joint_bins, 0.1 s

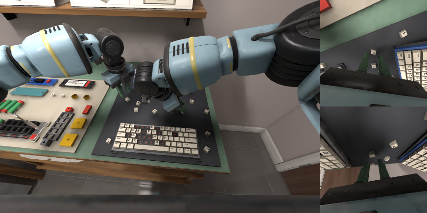R joints 137 2 -117 89 93 -101 -21, 510 -90 55, 14 -61 -78, 98 22 0, 25. L joints 125 29 -94 83 93 -87 -74, 588 157 59, 1 0 -100, 79 -62 1, 25. Torso joints 333. Base. Head 0 51. Camera 214 0 427, 62 0 -78, 0 -100 0

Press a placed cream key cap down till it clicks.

128 128 128 128 128 128 128 59 128 128 128 128 128 128 128 59 128 128 128 128 128 128
